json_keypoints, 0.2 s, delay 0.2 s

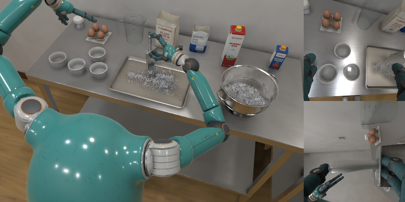R 621 -23 1100, 44 90 -5, -2 -5 -100, 83, tips 0 -51 145, 12 49 147, -12 49 147. L 545 292 1204, 53 -20 -82, 0 -97 24, 126, tips 0 75 145, 12 -74 147, -12 -74 147. Camera -303 -300 1866, 60 17 -78, 30 -95 2
{"right": {"points": [568.2, -130.9, 1106.1, 621.9, -20.9, 1151.5, 620.1, -25.8, 1048.6], "thumb": [0.0, -51.2, 145.5], "index": [11.5, 48.8, 147.0], "middle": [-11.5, 49.0, 147.0]}, "left": {"points": [481.4, 315.8, 1303.3, 544.8, 220.6, 1221.7, 545.0, 362.6, 1187.0], "thumb": [0.0, 75.1, 145.4], "index": [11.5, -74.1, 146.5], "middle": [-11.5, -74.1, 146.5]}}

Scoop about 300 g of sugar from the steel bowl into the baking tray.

{"right": {"points": [552.1, -88.6, 1070.0, 600.6, 5.8, 1141.4, 608.5, 25.3, 1055.5], "thumb": [0.0, -12.2, 138.3], "index": [11.5, 18.0, 143.0], "middle": [-11.5, 18.2, 143.0]}, "left": {"points": [481.5, 316.0, 1303.1, 545.0, 220.8, 1221.6, 545.1, 362.7, 1186.9]}}
